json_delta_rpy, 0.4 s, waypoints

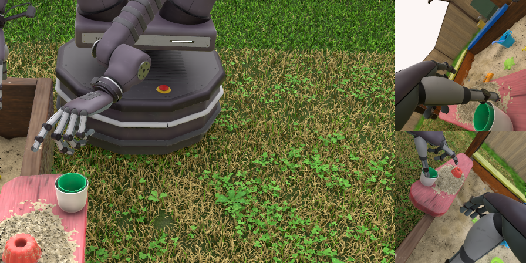R 592 -387 468, 0 0 -100, 100 0 0, 114, tips 15 -24 137, 21 109 141, 4 109 141, -13 110 136, -28 111 118. L 801 -211 432, 50 -18 -85, -47 77 -44, 56, tips 73 -21 135, 20 -133 132, 4 -52 128, -9 -35 103, -22 -29 76. Camera 1827 -153 1204, -81 17 -56, 14 99 10

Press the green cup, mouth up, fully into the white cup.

{"right": {"position": {"x": 0.0, "y": 0.1, "z": 0.1}, "rotation": {"roll": -0.1, "pitch": -0.1, "yaw": 0.0}}, "left": {"position": {"x": -0.1, "y": -0.1, "z": -0.1}, "grip": 0.26, "thumb": {"thumb_x": -8.5, "thumb_y": -95.4, "thumb_z": -51.4}, "index": {"index_x": 7.0, "index_y": -26.7, "index_z": -22.1}, "middle": {"middle_x": -0.1, "middle_y": -114.0, "middle_z": -7.9}, "ring": {"ring_x": -9.0, "ring_y": -124.8, "ring_z": 9.3}, "little": {"little_x": -19.9, "little_y": -105.4, "little_z": 22.1}}}
